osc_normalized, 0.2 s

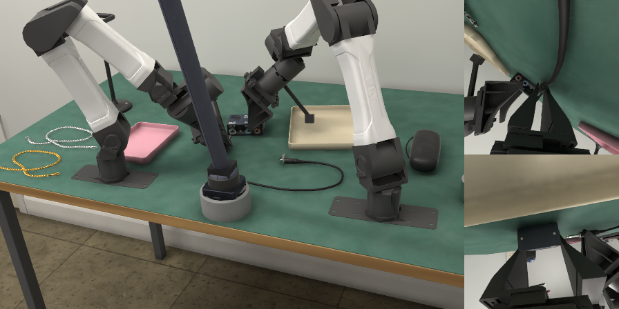R 345 59 808, -18 72 -67, -97 -25 -1, 62. L 233 88 797, 76 -17 -63, -19 87 -46, 12. Camera -871 -399 1415, 81 35 -47, 35 -93 -8

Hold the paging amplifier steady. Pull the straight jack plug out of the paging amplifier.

[0.000, 0.000, 0.000, 0.000, 0.000, 0.000, -0.40, -0.001, 0.007, 0.000, 0.004, -0.004, 0.006, 0.95]
